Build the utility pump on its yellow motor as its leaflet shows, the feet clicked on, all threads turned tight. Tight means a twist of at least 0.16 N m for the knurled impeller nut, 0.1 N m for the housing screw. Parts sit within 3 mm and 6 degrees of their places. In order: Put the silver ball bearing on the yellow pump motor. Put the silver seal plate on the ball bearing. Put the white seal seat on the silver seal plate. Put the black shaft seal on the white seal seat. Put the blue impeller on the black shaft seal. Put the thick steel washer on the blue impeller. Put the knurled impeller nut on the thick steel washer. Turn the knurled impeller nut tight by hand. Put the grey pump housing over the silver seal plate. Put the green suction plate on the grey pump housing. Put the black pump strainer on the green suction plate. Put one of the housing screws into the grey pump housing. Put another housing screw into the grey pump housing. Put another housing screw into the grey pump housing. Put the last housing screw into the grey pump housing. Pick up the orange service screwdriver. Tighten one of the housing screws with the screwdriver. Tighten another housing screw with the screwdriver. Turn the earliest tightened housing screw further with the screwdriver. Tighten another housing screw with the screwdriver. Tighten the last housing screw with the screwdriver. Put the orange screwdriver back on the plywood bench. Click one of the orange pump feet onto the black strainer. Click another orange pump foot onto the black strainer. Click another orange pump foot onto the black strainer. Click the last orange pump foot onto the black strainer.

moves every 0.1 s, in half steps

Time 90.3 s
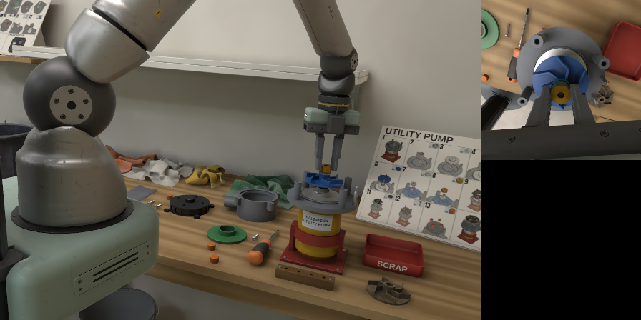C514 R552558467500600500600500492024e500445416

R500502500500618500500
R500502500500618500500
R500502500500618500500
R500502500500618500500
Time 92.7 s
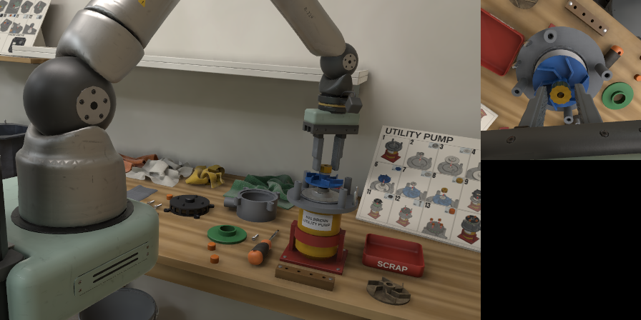C514 R552558467500600500409500459035e485446437

R500500500500382500500e524492463
R500500500500382500500
R502500499500382500500
R500500500500382500500
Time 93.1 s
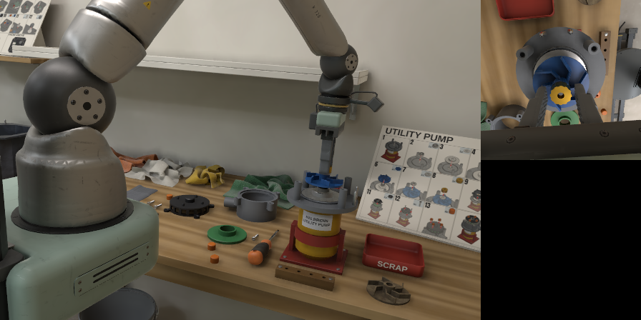C514 R552558467500600500464500407035e490445430

R500500500500382500500
R500500500500384500500
R500500500500384500500
R500500500500382500500
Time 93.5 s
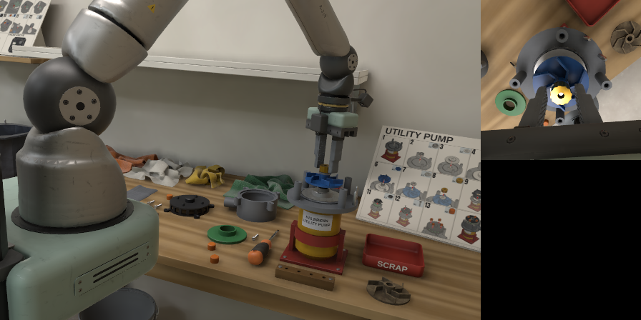C514 R552558467501600500559500420035e494444424

R500500500500382500500
R500500500500382500500
R500500500498382501500
R500500500498384501500
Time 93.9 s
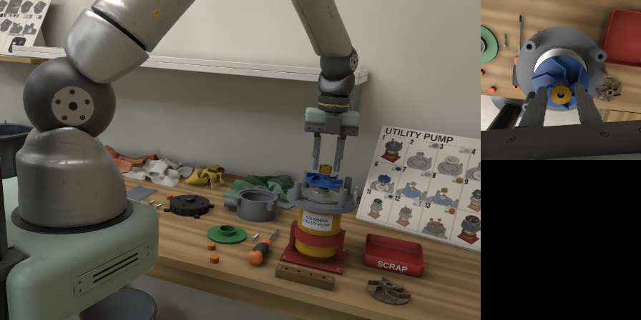C514 R552558467500600500600500496035e499445417

R500502500500384500500
R499502498500382500500e526510464
R500500500500382500500
R500500500500394500500
